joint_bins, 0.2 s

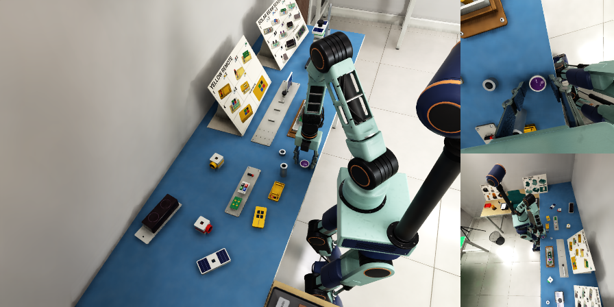R joints 46 36 -10 135 36 11 13, 215 -270 825, 1 0 -100, -97 23 -1, 57. Torso joints 397. Base. Camera 265 686 2036, 18 -61 -77, -98 -19 -8

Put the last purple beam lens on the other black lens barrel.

128 128 128 128 128 128 128 54 128 128 128 128
